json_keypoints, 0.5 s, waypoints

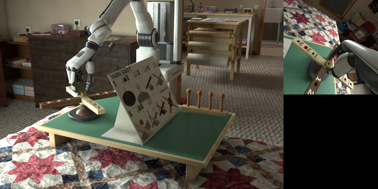R 778 -1 903, -4 1 -100, 90 -43 -4, 19, tips 18 39 177, 26 95 178, 9 63 99, -14 59 88, -31 57 80. Base. Camera 1987 886 1348, -86 -41 -30, -43 90 0
{"arm": {"points": [783.3, -3.1, 1022.6, 760.7, 7.0, 903.5, 796.2, -9.8, 901.8], "thumb": [18.2, 38.5, 177.0], "index": [26.4, 94.6, 177.9], "middle": [9.0, 63.5, 99.1], "ring": [-13.9, 58.9, 88.2], "little": [-31.0, 57.3, 79.7]}, "base": [0.0, 0.0, 0.000]}

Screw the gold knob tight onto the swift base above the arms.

{"arm": {"points": [783.2, -3.3, 1022.5, 769.3, 2.7, 903.0, 787.4, -5.9, 902.1], "thumb": [9.6, 59.1, 175.2], "index": [36.4, 74.7, 175.1], "middle": [9.0, 63.4, 99.1], "ring": [-14.0, 59.0, 88.3], "little": [-30.7, 57.3, 79.8]}}
